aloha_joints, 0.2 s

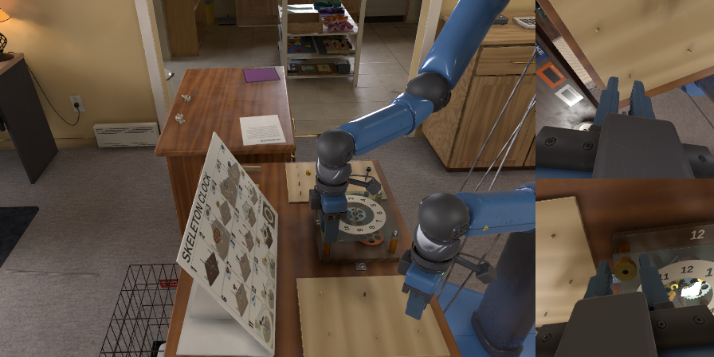R joints -39 33 60 0 -93 35, 506 128 95, -1 0 -100, 6 -100 0, 35. L joints 23 -6 113 0 -107 -60, 368 339 92, 0 0 -100, -60 -80 0, 18. Torso joints 759. Base. Camera 644 834 752, 0 -81 -58, -100 2 -2
[0.406, -0.107, 1.975, 0.002, -1.864, -1.044, 0.19, -0.678, 0.576, 1.050, 0.002, -1.631, 0.617, 0.38, 0.759, 0.000, 0.000, 0.000]

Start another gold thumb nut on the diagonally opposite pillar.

[0.406, -0.107, 1.975, 0.002, -1.864, -1.044, 0.19, -0.676, 0.567, 1.115, 0.002, -1.687, 0.615, 0.38, 0.759, 0.000, 0.000, 0.000]
